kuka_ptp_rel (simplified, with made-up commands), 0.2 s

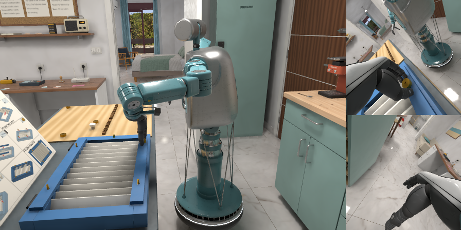R joints 27 111 -79 143 -10 -32 102, 261 -395 795, -8 0 -100, 100 0 -8, 96, tips 15 -12 123, 21 106 124, 4 106 125. L joints 94 101 -86 65 126 -105 -113, 263 624 949, 0 0 -100, -16 99 0, 30, tips 16 -24 125, 21 -70 126, 4 -69 125. Torso joints 247. Base. Camera 20 1445 1340, 14 -93 -33, -99 -14 -2

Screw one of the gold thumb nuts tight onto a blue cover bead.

R: PTP_REL {A1 -0.02, A2 -0.01, A3 0.04, A4 0.00, A5 0.05, A6 -0.01, A7 -0.03}
L: GRIP(34.0)
L: SET_thumb({thumb_x 0.0, thumb_y -1.0, thumb_z 0.0})
L: SET_index({index_x 0.2, index_y 2.0, index_z 0.0})
